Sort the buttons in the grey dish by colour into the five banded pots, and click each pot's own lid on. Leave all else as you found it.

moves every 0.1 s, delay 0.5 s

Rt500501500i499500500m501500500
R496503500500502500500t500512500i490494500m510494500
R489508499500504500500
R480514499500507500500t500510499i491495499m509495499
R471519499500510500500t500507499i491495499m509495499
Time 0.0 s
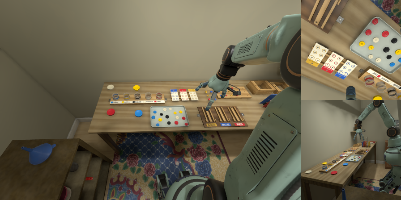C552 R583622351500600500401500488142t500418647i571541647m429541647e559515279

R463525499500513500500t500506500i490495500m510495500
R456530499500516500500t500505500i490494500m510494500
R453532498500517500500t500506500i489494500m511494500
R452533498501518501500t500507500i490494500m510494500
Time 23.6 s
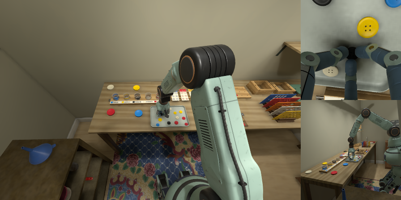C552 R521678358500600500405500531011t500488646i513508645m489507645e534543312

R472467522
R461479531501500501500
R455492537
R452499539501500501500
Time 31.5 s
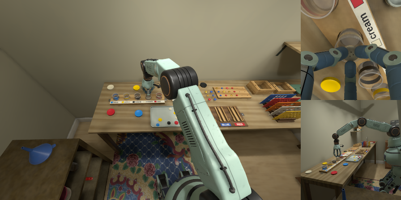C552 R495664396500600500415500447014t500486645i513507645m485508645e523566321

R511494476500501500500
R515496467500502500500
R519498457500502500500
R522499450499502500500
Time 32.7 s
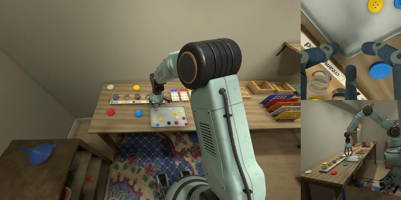C552 R511662362500600501412500452037t500473647i523513647m477514647e531537306

R500509499
hold
hold
hold
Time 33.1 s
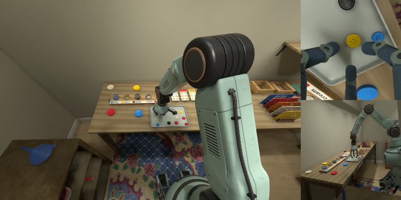C552 R518671348500600500411500455037t500473647i523513647m477514647e533534303

R500505500500496500500t500506500i496498500m504497500
R500511499500493501500
R500513499500494501500t500506500i496497500m504497500
R500510500500498500500t500506500i496497500m505498500
R500505500t500506500i496497500m504498500
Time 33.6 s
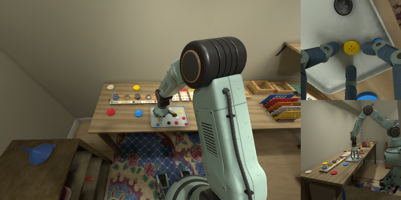C552 R518674347500600500411500455037t500473647i523513647m477514647e532536306

Rt500505500i495498500m505498500
Rt500502499i498499499m502499499
Rt500504498i494497497m506496497
Rt500505497i493496496m507496496
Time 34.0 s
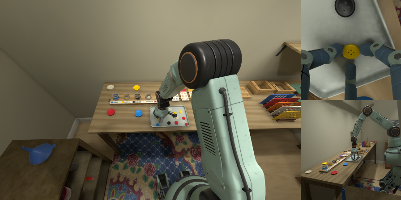C552 R518678347500600500414500449028t500479647i519511647m480511647e532539307

hold
Rt500504498
R500501500t500503499i495497498m506497498
R500496500i493497497m507496497
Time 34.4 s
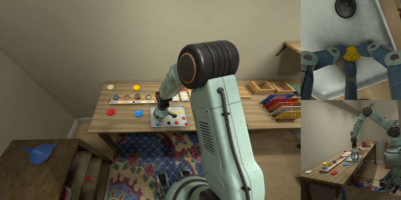C552 R518678347500600500414500449021t500483647i517510647m483510647e532539308

R500488500t500505498i492496496m508496496
R498476501501500500500m508496496
R493467504i492496496
R481466514502500501500
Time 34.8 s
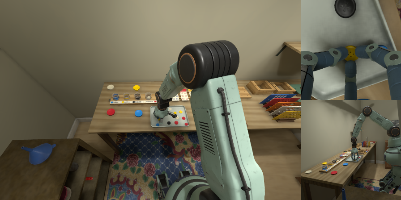C552 R518678347500600500414500449014t500487645i514508645m486508645e532539308

R467470524503500502500
R456481532504500503500
R450493537504500503500
R447500539504500503500
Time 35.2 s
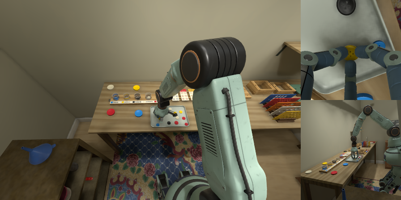C552 R517673347500600501414500449014t500487645i514507645m486507645e533535305

R446501539504500503500
R446500539505500504500
R447500539505500504500
R448500538505500503500
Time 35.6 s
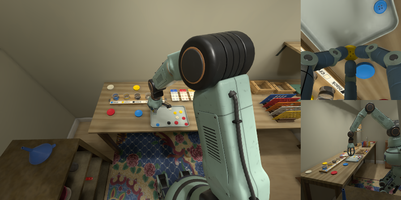C552 R504661357497600505414500449014t500487645i514507645m486507645e529533301

R450501537505500503500
R456502532504500503500
R465503526503500502500
R476506518503500502500
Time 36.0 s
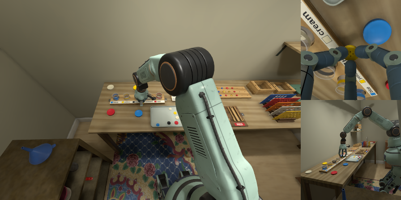C552 R481660374493599510414500448014t500487645i514507645m486507645e519545307

R486508511
R494505506
R498502502
hold
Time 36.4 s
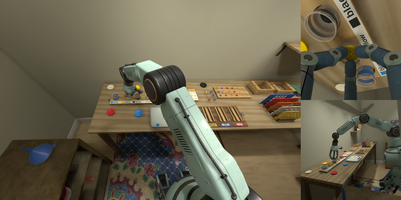C552 R460661389490598516414499448014t500487645i514507645m486507645e509562313

hold
R501499500
Rt500501499i496498498m504498498
R500499500t500493500i504503500m496503500
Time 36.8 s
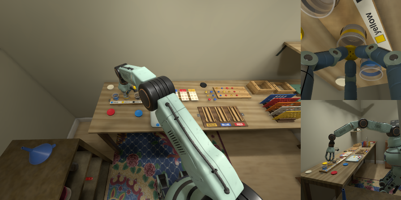C552 R452663395488598518414499448014t500487645i514507645m486507645e505573315

Rt500487501i509506501m491506501
Rt500488502i510506502m490506502
R502500500
R509498497499500499500
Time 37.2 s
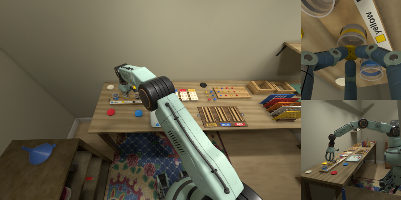C552 R452663395488598518414499448014t500487645i514507645m486507645e505572315

R518497495t500499500
R530497491499500499500
R540498488498500498500
R550499485497500498500
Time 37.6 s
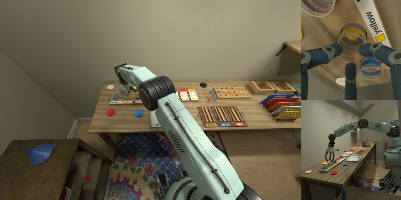C552 R452663395488598518414499448032t500475646i520512646m479512646e505572315

R558500483497499498500
R562500481497499497500
R563500481497500497500
R562500481496500497500
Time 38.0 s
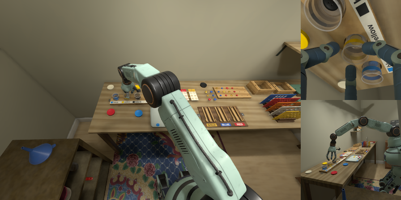C552 R460662392489598517414500448038t500473647i523513646m477513647e509565314

R563500481496500497500
R563500481496500497500
R562501482497499497500
R559505483497499497500
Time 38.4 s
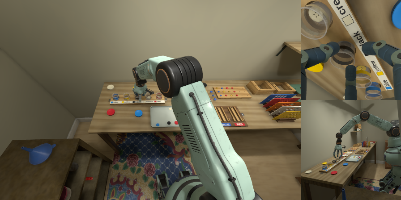C552 R484662385492599514415500448038t500473647i523513646m477513647e520550312

R555510484497500497500
R543518487497500497500
R530525491
R515523496
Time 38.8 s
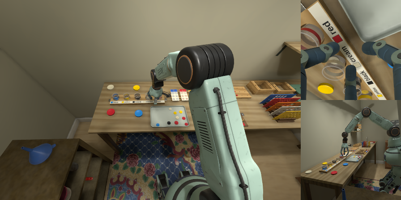C552 R511662377495599509415501448038t500473647i523513646m477513647e533541309

R505518498
R501510499500500499500
hold
hold
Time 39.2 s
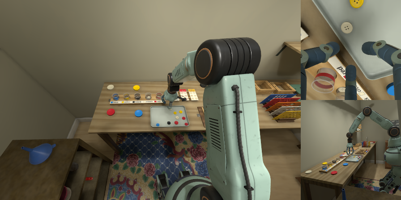C552 R534666370499600505415502447038t500473647i523513646m477513647e542538310

hold
R500506501500502500500t500505500i496498500m505498500
R500511502500504500500
R500512502t500505500i496498500m505497500
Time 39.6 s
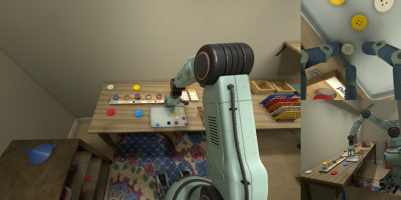C552 R539674369500600505415502447038t500473647i523513646m477513647e544542313

R500509501t500505500i496498500m505497500
R500505500t500505500i496498500m504497500
Rt500505500i496498500m505497500
Rt500505500i496498500m505497500
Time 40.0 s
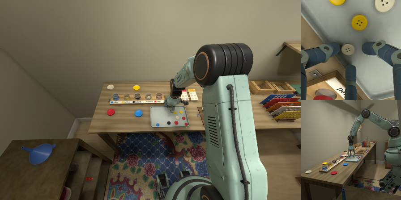C552 R539675369500600505415502448036t500474647i523513646m477513647e544543313

Rt500500499i496498501m500499500
Rt500499499i496498500
Ri496497500
Ri496497500
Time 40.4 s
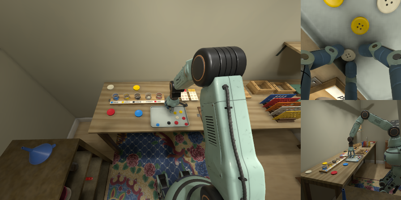C552 R539678369500600504413502450023t500481647i518510646m484510647e544546315

Ri496497500
Rt500502499i498499499m504498498
Rt500505498i496497497m509496496
Rt500505498i495497497
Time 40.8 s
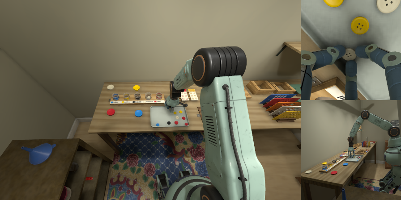C552 R539678369500600505413502450018t500482646i513508647m485509647e544546315

Ri495497497m507496497
R501496500
R500488500t500503499i496498498m506496497
R498476502t500505498i495497497m506496497
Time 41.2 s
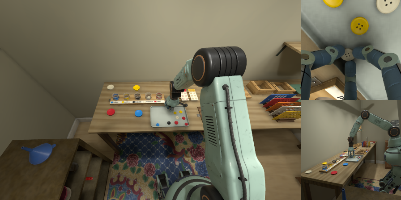C552 R539678369500600504413502450016t500481646i510506647m484508647e544546315

R493468504499500500500i494496496m507495496
R480465512t500506498i493496496m508495496
R466469521499500500500t500507497
R455482529498500500500
